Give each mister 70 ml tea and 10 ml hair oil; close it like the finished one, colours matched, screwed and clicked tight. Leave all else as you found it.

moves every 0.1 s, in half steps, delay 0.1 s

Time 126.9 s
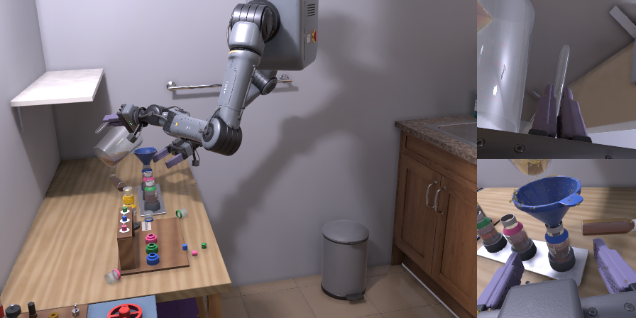C517 R411643717427531439436500577094e519576782 L371589678409516537467418454009e479582589

L468478463525500479500
L473480469521498484500
L483486478514500488500
L491492489508500493500
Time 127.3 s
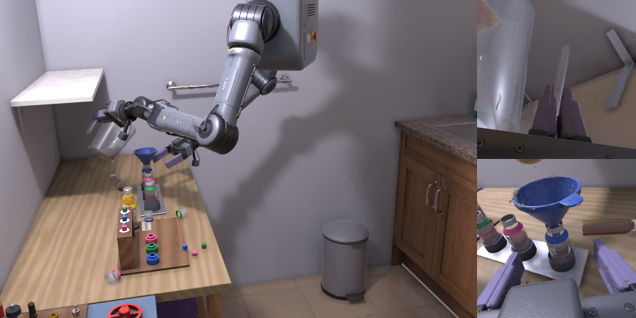C517 R411643716427530439436500577094e519576782 L365585670411522540456432441009e477579584

L495496496
hold
hold
hold
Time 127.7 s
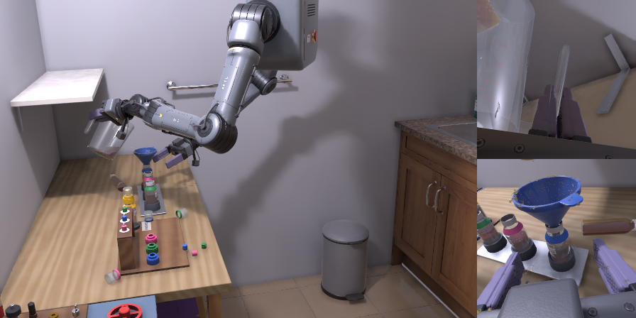C517 R411644717427531439436500577094e519576782 L364584669412523540455434440009e477579584

hold
L500498500502500499500
R499494498
R494476494496500505500
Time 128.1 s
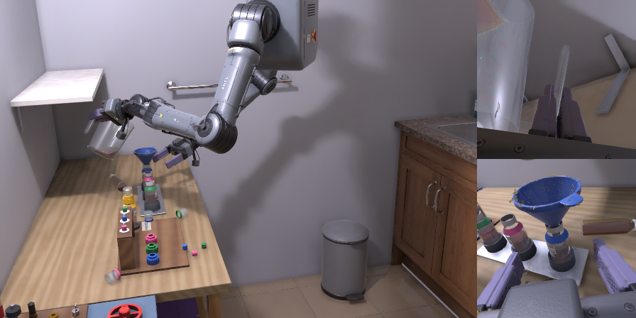C517 R411643716427531439436500577094e519576782 L364584669412523541455434439009e477579584

R489452493492500509500
R485434490487500514500
R479428487486500515500
R474452478490500510500
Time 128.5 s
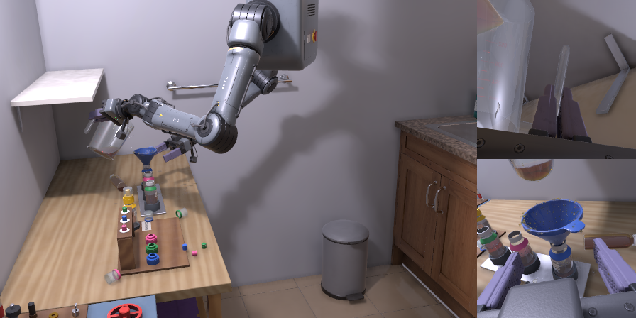C517 R409632715425520437436500577094e520575783 L364584669412523541455435439009e477579584

R466480473494500506500
R462498469
R463504468
R467506470
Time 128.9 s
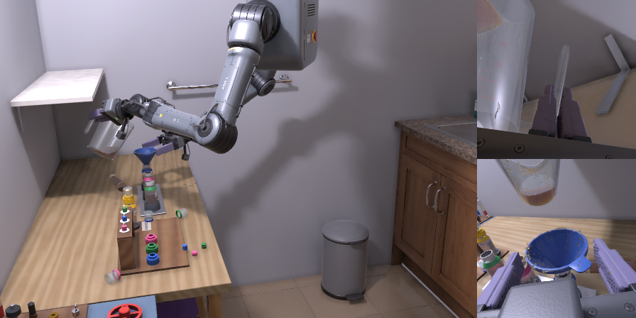C517 R402628709424515436436501577094e516577778 L364584669412523540455435439009e477579584

R473506476
R484504488
hold
hold
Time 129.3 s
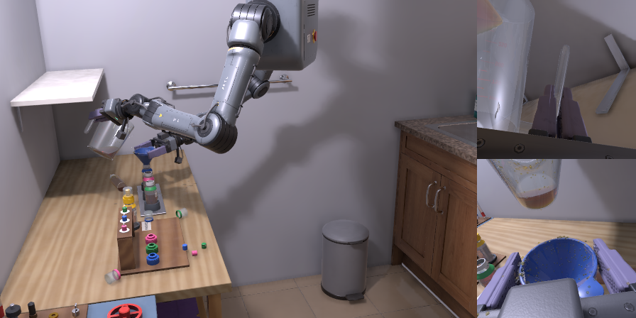C517 R396629704424515436436501576094e510578773 L364584669412523541455435439009e477579584

R500500500500500500497
hold
hold
hold
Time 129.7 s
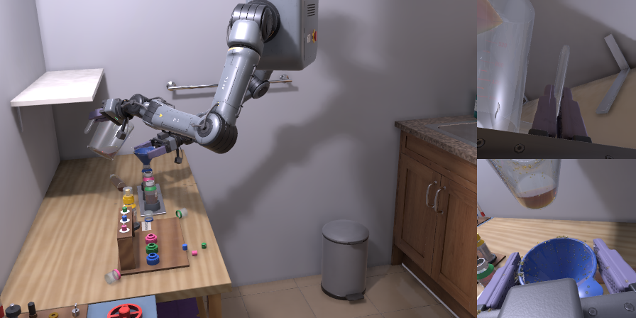C517 R396629704424515436436501576094e510578773 L364584669412523541455435439009e477579584

R500500500500500500497
hold
R500500500500500500497
hold
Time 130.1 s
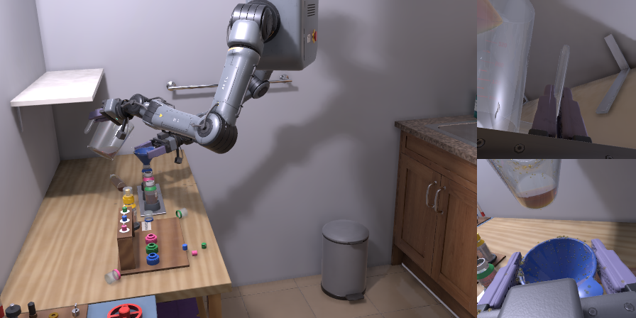C517 R397629704424515436436501576089e510578773 L364584669412523541455435439009e477579584

hold
hold
hold
hold
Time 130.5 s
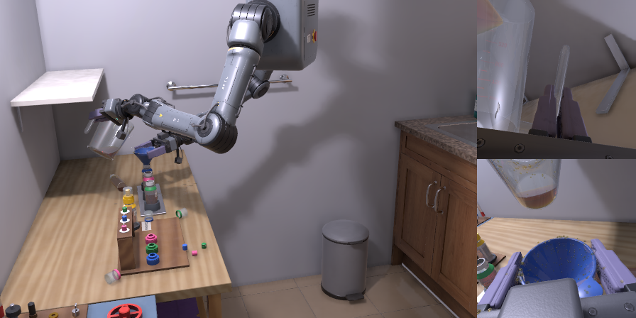C517 R397629704424515436436501576088e510578773 L364584669412523541455435439009e477579584

R500476500 L506510490509500495500
R501452502 L513522479516500488500e517492474
R504434502e511482540 L519528469522500485500
R511430503502502496500e515480547 L521532465525500483500
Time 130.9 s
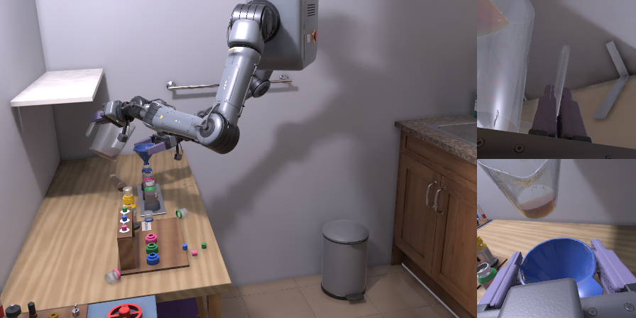C517 R397624705424515436436501577088e512576776 L365587667413525542452441435009e479578581

R542452506510508485500e538480554 L521534465524502482500
R581482509519512473500 L520534463523502480500
R601500512522514467500 L522536462523500480500
R602500514524516466500 L523536464523500480500
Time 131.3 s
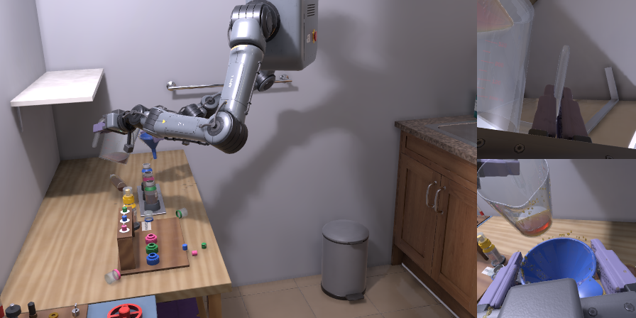C517 R406614706424529442440502580088e520572787 L370594659417528548444461427009e485576574

R601502512522516467500 L521534465525500479500
R596502512522516469500 L520534463525500479500
R577502509517512474500 L520534463522500478500
R552502507512508481500e509490511 L521534465522500478500
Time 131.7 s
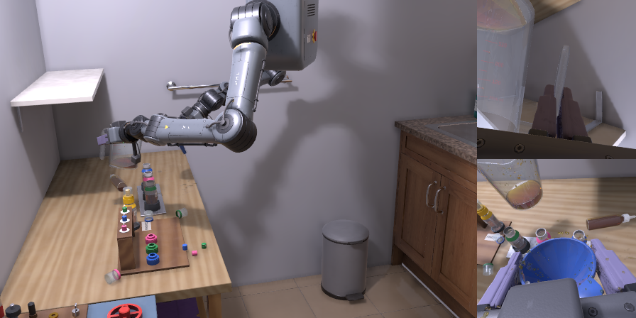C517 R431614709429559461452501588088e532568796 L376603650422532554440487421009e492572567

R524502502507504492500e501494506 L517528470519500480500
L514522476514500485500
L506512487
L502504496502500496500
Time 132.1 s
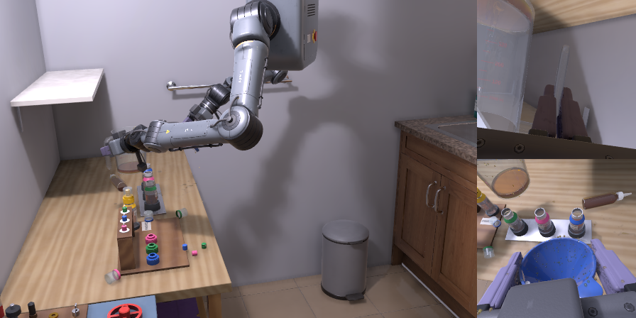C517 R436614710432564465454500589088e532567797 L379609644426535558439504421009e494571565

hold
hold
hold
B498496494
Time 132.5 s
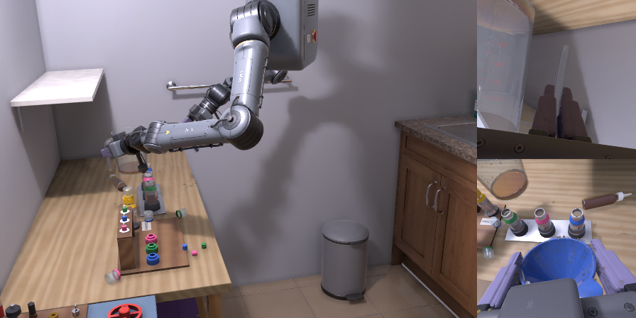C517 R436614710432564465454500589088e532567797 L380609644427535558439505421009e494570564

B496489485
B493482474
B489475463
B486468453
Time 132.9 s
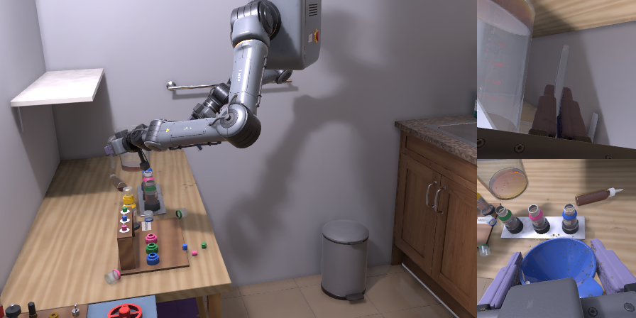C517 R440614717430564468458500591088e540567800 L381609654430535562436505424009e492570569

R504500502 B484463445
B482458438
B479454433
L502500499503500498500 B477451428
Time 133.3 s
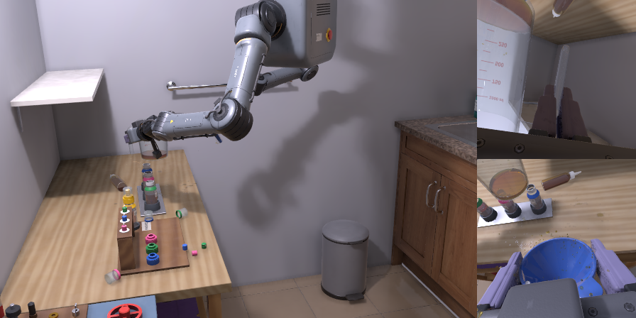C517 R461614745426564480474500597088e573567810 L391609692441535572424505435009e487570590

B476449424
B476449422
B476449423
B476449424
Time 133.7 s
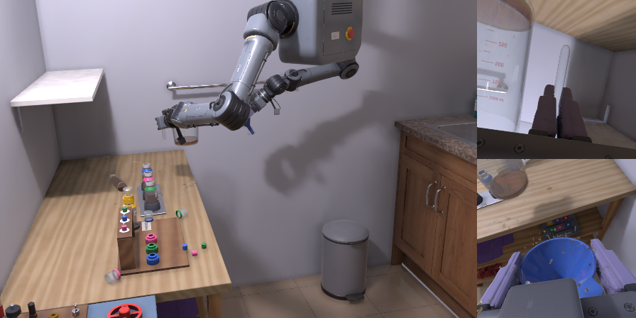C517 R496614777423564497497500600088e620567814 L417609741459535584411506454009e487571620

L502500499 B477451428
B479455432
L498498497500500500500 B481459438
B484463445
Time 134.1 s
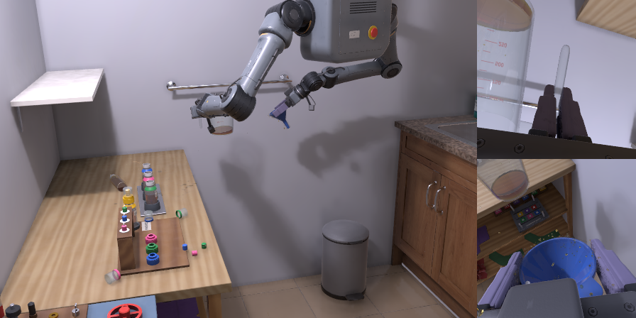C517 R537614799425564515519500598088e666567808 L452609782479535591403506475009e493571648

B487469454
B490475463
B492482473
B495489484
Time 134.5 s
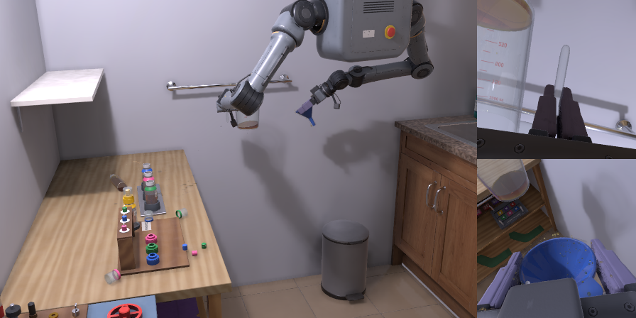C517 R568614809428564526534500594088e698567796 L481609805493535593401505491009e501571668

hold
hold
hold
hold
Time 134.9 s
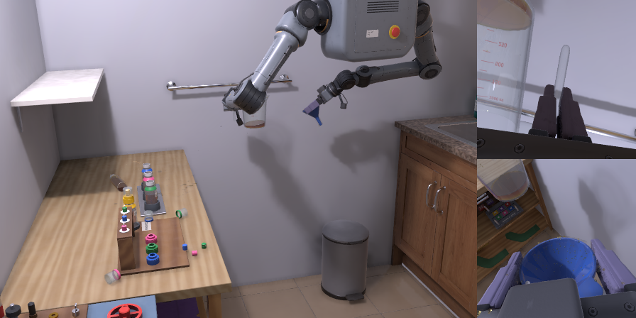C517 R571614809428564528536500593088e700567796 L484609807495535594400505493009e501571669

hold
hold
L496500498501498497500
L479504484499486498500
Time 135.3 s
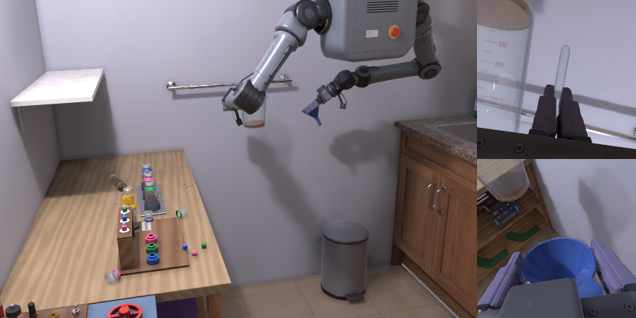C517 R571614809428564528536500593088e700567796 L484609807495535594400505493009e501571669

L459510468499470498500
L442516450500456500500
L428518437502446499500
L419518431501440497500
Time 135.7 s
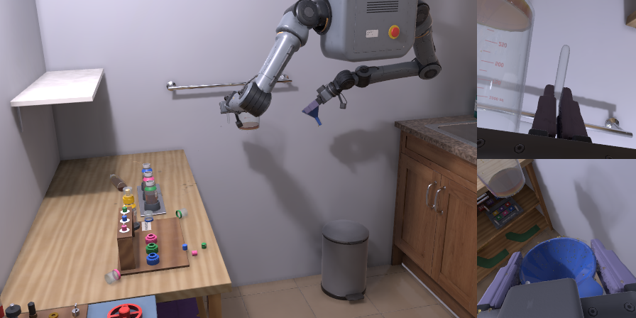C517 R571614809428564528536500593088e700567796 L474612799471535589406505467009e512574663

L418520429499440498500
L423520429499440498500
L422520427501440497500
L423520424502440499500e549532539
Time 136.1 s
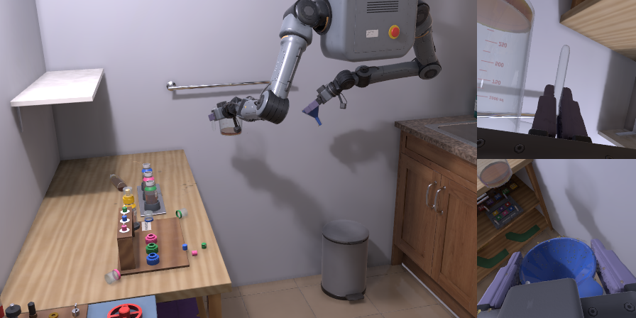C517 R571614809428564528536500593088e700567796 L458616785439536570426505433009e523580664

L423518424502440499500e541532552
L427518424502440499500e533532566
L430518425502440499500e523528577
L429518423500440500500e510522586
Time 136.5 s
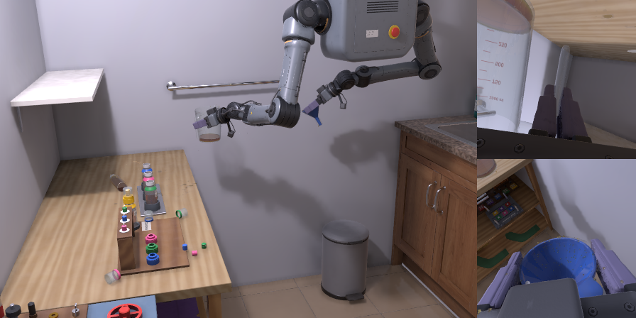C517 R571614809428564528536500593088e700567796 L440621766412536531468505405009e534588678

L429518423501440502500e499516595
L432518424503440501500e485508600
L435520426502440499500e471500604
L442524434500446500500
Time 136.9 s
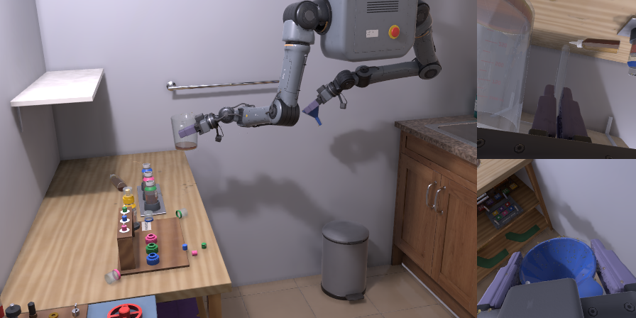C517 R571614809429564528536500593088e700567795 L426625751407536494508505400009e533590694

L455530449501458502500
L476538470503476501500
L491540492
L498524501
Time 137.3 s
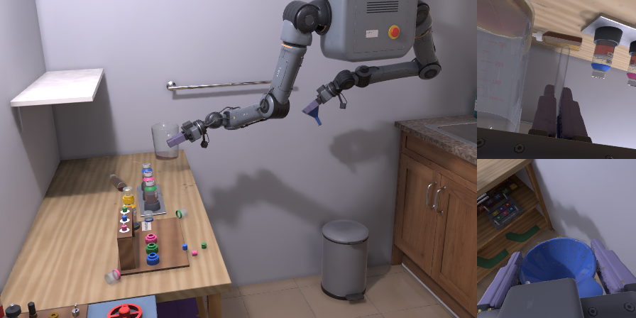C517 R571614809428564528536500593088e700567796 L417634739413535465539505408009e525588713

L499506503
hold
hold
hold
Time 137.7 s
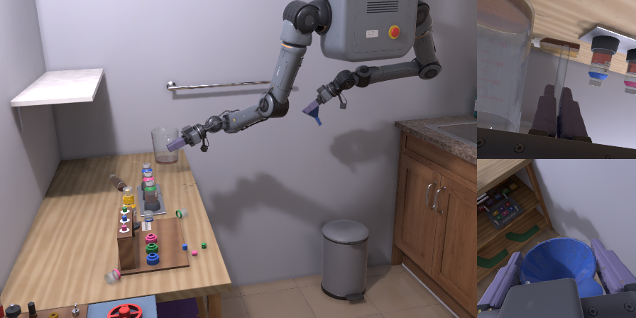C517 R571614809428564528536500593088e700567796 L417636739413536465539505408009e525588713

hold
L497496502502500503500
hold
hold
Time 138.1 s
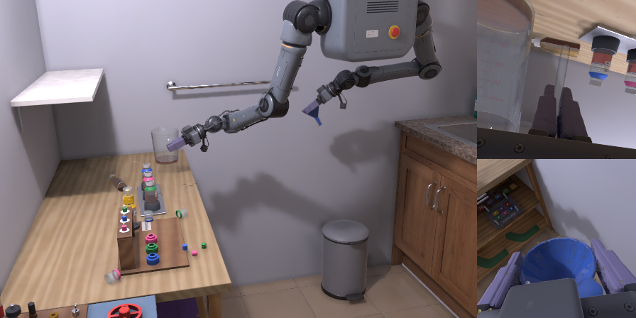C517 R571614809428564528536500593088e700567796 L416636739413535465539505408009e525587714

hold
L500514500
L503530501
L504538502
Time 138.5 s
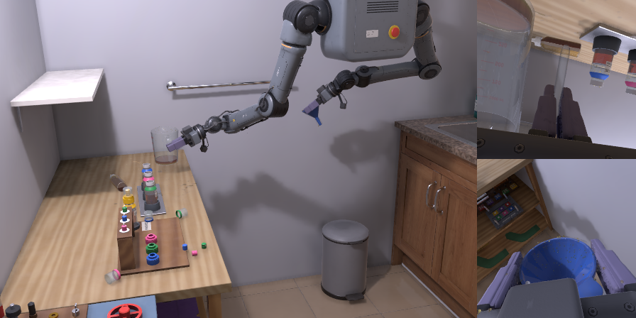C517 R571614809428564528536500593088e700567796 L416637739413535465539505408009e525587714

L504536502
L501528502
L501520502
L501516502
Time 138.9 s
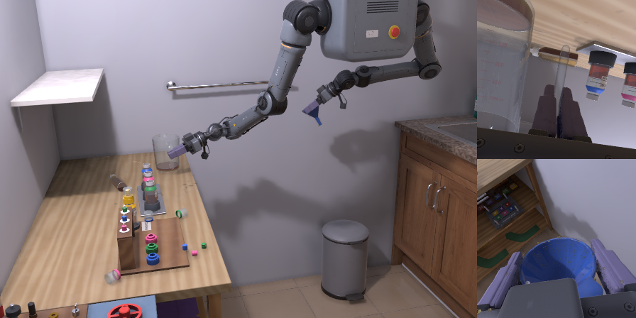C517 R571614809428564528536500593088e700567796 L417645740413535465539505408009e524586718

L500516500500500500521
hold
hold
hold
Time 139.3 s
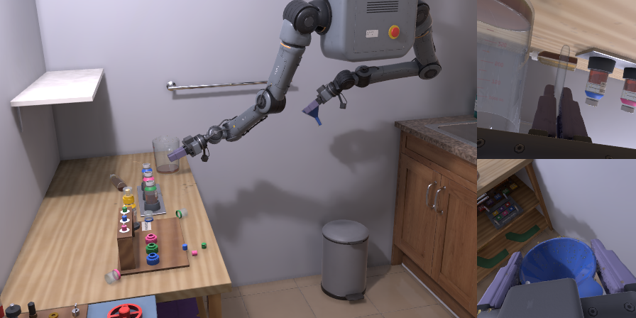C517 R571614809428564528536500593088e700567796 L417647740413535465539506408009e523585720

hold
hold
hold
hold
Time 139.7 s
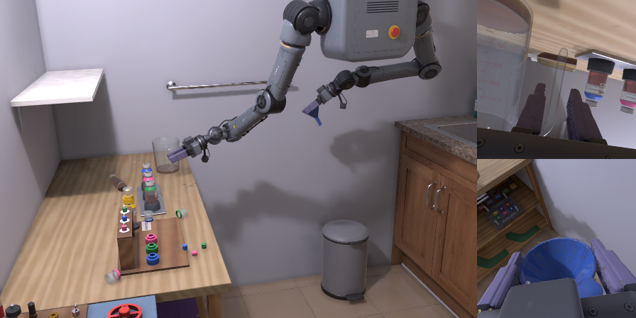C517 R571614809428564528536500593088e700567796 L417648740413535465539505408030e523585720

hold
hold
hold
L502502499
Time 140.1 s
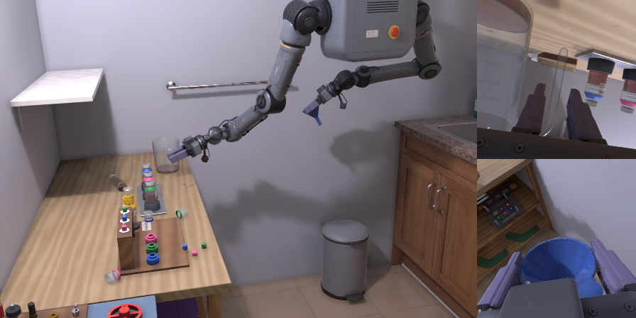C517 R571614809428564528536500593088e700567796 L417648740413535465539505408030e523585720

hold
hold
hold
L521492509
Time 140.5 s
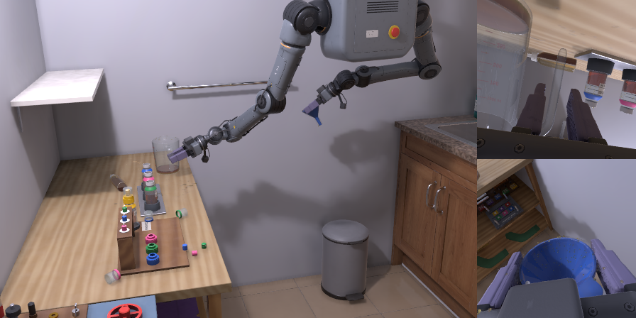C517 R571614809428564528536500593088e700567796 L417648740413535465539505408030e523585720

L542482518
L562476525503500501500
L571468531506502503504
L574458541522512515500e561520449
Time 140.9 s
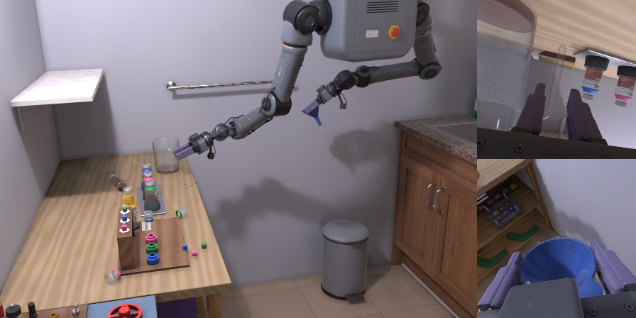C517 R571614809428564528536500593088e700567796 L428643744413535466538507408030e533589716

L576450549543520526508e568520425
L580446551553524529500e569516419
L581444558556526526500e563508425
L583448561557528520500e555502430
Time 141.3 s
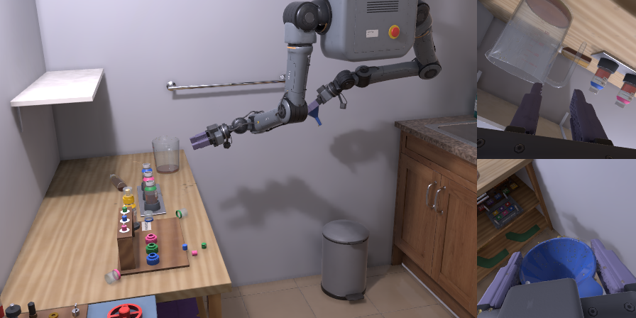C517 R571614809428564528536500593088e700567796 L442634753405528486524536410038e545592704

L585454560557530516500
L587462561556534510500
L591466563556536505503
L593468562555536499500
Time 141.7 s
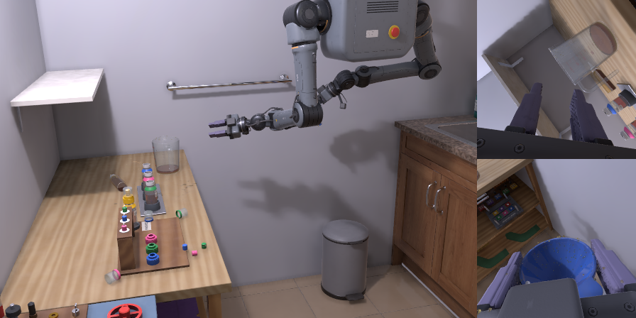C517 R571614809428564528536500593088e700567796 L461624766403516517500573431038e556591689

L593470562553536495500e515488450
L596470563551538492500e506488453
L596470563549540489500
L595472559544540484500
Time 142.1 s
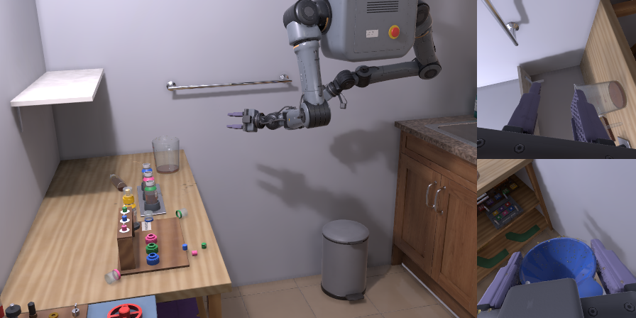C517 R571614809428564528536500593088e700567796 L485616782414505551490596472041e561588676

L596472560541540479500
L598472559537540477500
L597472558535540473500e487496482
L597472558532540471500e481498488
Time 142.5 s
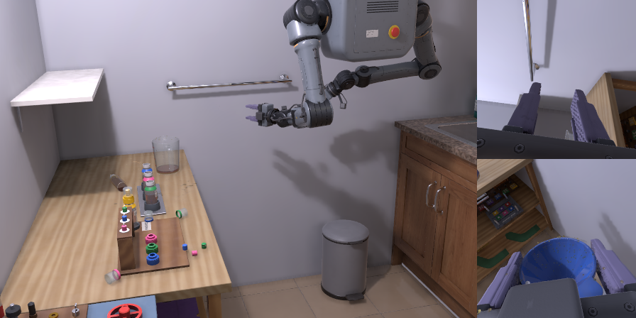C517 R571614809428564528536500593088e700567796 L507609795433499574503600504041e560587671

L597472558529540470500
L599470557522540469500
L598470555514540467500
L594470552506540467500
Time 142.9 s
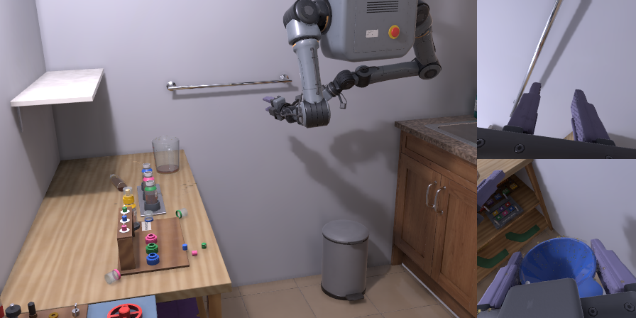C517 R571614809428564528536500593088e700567796 L529603807458496590530594518041e558587670

L590472550503538469500
L573478539501530474500e484506516
L552484526498520480500e487506514
L526490513
